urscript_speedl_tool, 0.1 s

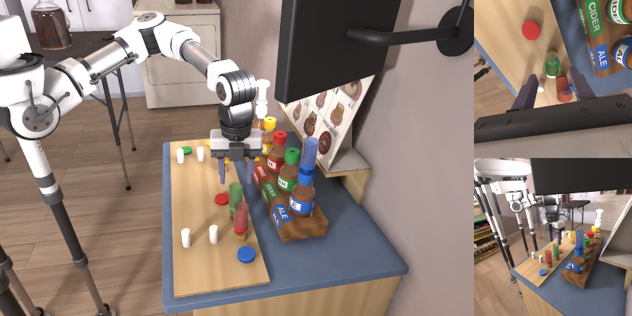R 2 467 614, 1 100 0, 100 -1 3, 52. Base. Camera 606, 0 56 83, 100 -1 0

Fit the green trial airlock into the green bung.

speedl(in_tool([0.014, 0.004, 0.104, 0.00, 0.00, 0.00]), a=5)
rq_move(134)
set_base([0.000, 0.000, 0.00])
